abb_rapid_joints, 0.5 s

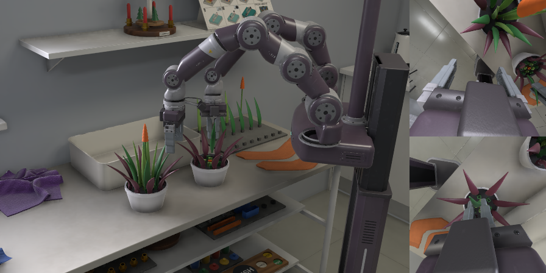R joints -18 22 41 78 20 41 -106, 441 -11 220, -7 21 -98, 95 32 1, 16. L joints 6 38 6 86 0 50 -6, 523 238 283, 0 0 -100, 0 -100 0, 94. Torso joints 794. Base. Camera 143 1649 922, 18 -90 -39, -98 -20 2
T_ROB_R: MoveAbsJ [-18.3,21.7,41.3,77.8,19.7,40.7,-105.9], vmax, fine, tool0;
T_ROB_R: g_MoveTo 16.4;
T_ROB_L: MoveAbsJ [6.0,38.0,5.7,85.8,-0.1,50.4,-6.0], vmax, fine, tool0;
T_ROB_L: g_MoveTo 94.0;
Set_torso [794.4];
Set_base [0.0,0.0,0.0];

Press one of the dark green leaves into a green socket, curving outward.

T_ROB_R: MoveAbsJ [-18.3,24.2,42.6,76.6,20.9,38.1,-108.2], vmax, fine, tool0;
T_ROB_R: g_MoveTo 0.0;
Set_base [0.2,0.0,0.0];
